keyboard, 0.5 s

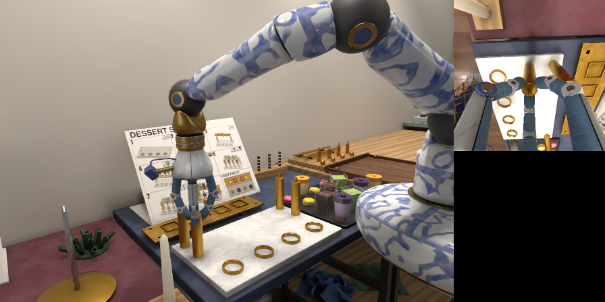R -80 279 623, 0 100 0, -8 0 100, 18, tips 0 -16 146, 15 9 145, -15 9 145. Base. Camera 399, -1 22 98, 100 4 0

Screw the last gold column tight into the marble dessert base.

> r1 e56 x15
